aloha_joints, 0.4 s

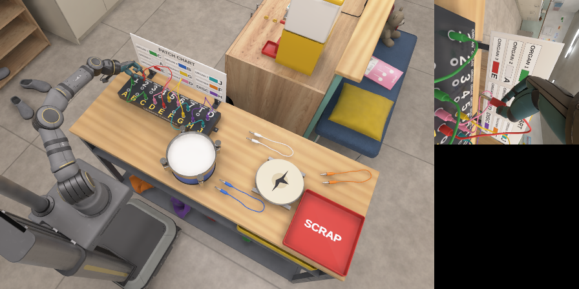R joints -62 61 -59 68 -12 43 12, 630 138 180, 15 -79 -59, 98 19 -1, 2, tips 13 28 104, 13 48 105, 6 38 52. Torso joints 581. Base. Camera 11 -610 1259, 39 22 -89, 49 -87 0
[-1.080, 1.071, -1.038, 1.181, -0.201, 0.748, 0.211, 0.03, 0.013, 0.028, 0.104, 0.013, 0.048, 0.105, 0.006, 0.038, 0.052, 0.581, 0.000, 0.000, 0.000]

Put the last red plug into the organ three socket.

[-1.002, 1.348, -1.047, 0.966, -0.221, 0.887, 0.361, 0.00, 0.016, 0.053, 0.093, 0.018, 0.025, 0.093, 0.006, 0.038, 0.052, 0.581, 0.000, 0.000, 0.000]
